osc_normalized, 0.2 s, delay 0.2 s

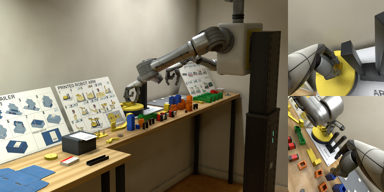R 529 -87 191, 0 0 -100, 89 45 0, 20, tips 14 25 134, 17 76 135, 7 47 80, -11 43 71. L 701 126 88, 1 -1 -100, -90 -44 0, 18, tips 16 -34 133, 25 -67 135, 7 -70 135, -11 -44 68. Base. Camera -757 2058 604, 57 -80 -20, -82 -58 0

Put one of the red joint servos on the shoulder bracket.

[-0.001, 0.002, 0.000, 0.000, 0.000, 0.000, 0.62, 0.000, 0.000, 0.000, 0.000, 0.000, 0.000, 0.000, 0.000, 0.000, 0.000, 0.000, 0.000, 0.001, 0.009, -0.003, 0.014, -0.001, -0.680, 0.95, 0.000, 0.000, 0.000, 0.000, 0.000, 0.000, 0.000, 0.000, 0.000, 0.000, -0.006, -0.010, 0.000, 0.000, 0.000]
